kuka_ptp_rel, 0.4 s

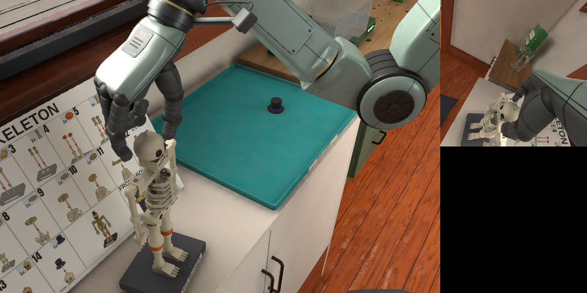R joints -28 20 112 25 -102 -31, 503 334 303, 0 0 -100, 33 94 0, 34, tips 19 20 149, 20 92 150, 8 53 89, -13 48 80. Torso joints 748. Camera 165 718 694, 38 -68 -63, -87 -49 0

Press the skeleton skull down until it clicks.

PTP_REL {A1 0.00, A2 -0.15, A3 -0.13, A4 -0.02, A5 0.26, A6 -0.12}
GRIP(27.4)
SET_thumb({thumb_x -0.1, thumb_y 6.1, thumb_z 0.0})
SET_index({index_x 0.4, index_y -4.3, index_z 0.0})
